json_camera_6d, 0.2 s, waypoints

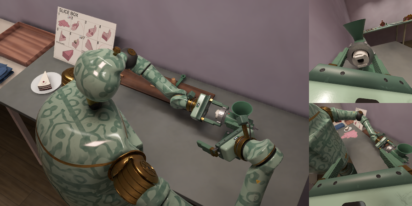R 192 98 1090, -48 -21 85, 81 -48 34, 110. L 282 53 1445, 84 34 -43, -44 89 -15, 70. Base. Camera 2119, -9 -68 -72
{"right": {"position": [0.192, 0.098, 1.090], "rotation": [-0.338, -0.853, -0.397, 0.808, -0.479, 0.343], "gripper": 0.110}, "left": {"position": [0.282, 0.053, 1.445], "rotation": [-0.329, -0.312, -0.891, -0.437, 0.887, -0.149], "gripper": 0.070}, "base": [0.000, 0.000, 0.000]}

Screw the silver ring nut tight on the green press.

{"right": {"position": [0.192, 0.098, 1.090], "rotation": [-0.338, -0.853, -0.397, 0.808, -0.480, 0.342], "gripper": 0.110}, "left": {"position": [0.282, 0.053, 1.445], "rotation": [-0.333, -0.304, -0.892, -0.434, 0.890, -0.141], "gripper": 0.060}, "base": [0.000, 0.000, 0.000]}
